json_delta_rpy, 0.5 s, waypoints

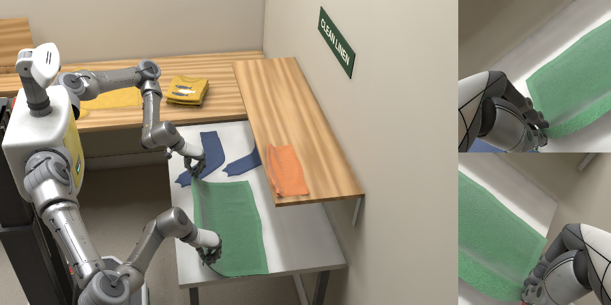R 531 -282 857, -2 0 -100, 100 0 -2, 0, tips 16 37 135, 20 51 134, 7 52 134, -11 52 131. L 527 137 857, -2 0 -100, -100 -1 2, 0, tips 17 -41 135, 27 -56 136, 7 -57 136, -11 -51 131. Base. Camera 443 -1324 2194, 12 76 -64, 99 -15 0

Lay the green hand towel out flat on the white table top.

{"right": {"position": {"x": -33.5, "y": 0.4, "z": -58.2}, "rotation": {"roll": 0.2, "pitch": 16.4, "yaw": 0.0}, "thumb": {"thumb_x": 4.0, "thumb_y": 30.8, "thumb_z": -12.1}, "index": {"index_x": 1.1, "index_y": -13.0, "index_z": -6.0}, "middle": {"middle_x": -1.0, "middle_y": -4.6, "middle_z": -2.4}, "ring": {"ring_x": 0.0, "ring_y": -0.1, "ring_z": 0.0}}, "left": {"position": {"x": -34.2, "y": 0.5, "z": -57.9}, "rotation": {"roll": 0.0, "pitch": 16.7, "yaw": 0.1}, "thumb": {"thumb_x": 3.0, "thumb_y": -28.1, "thumb_z": -12.0}, "index": {"index_x": -5.6, "index_y": 17.0, "index_z": -7.1}, "middle": {"middle_x": -2.0, "middle_y": 9.5, "middle_z": -5.1}, "ring": {"ring_x": 0.0, "ring_y": -0.7, "ring_z": 0.0}}, "base": {"forward": 0.2, "left": 0.0, "turn_left": 0.0}}
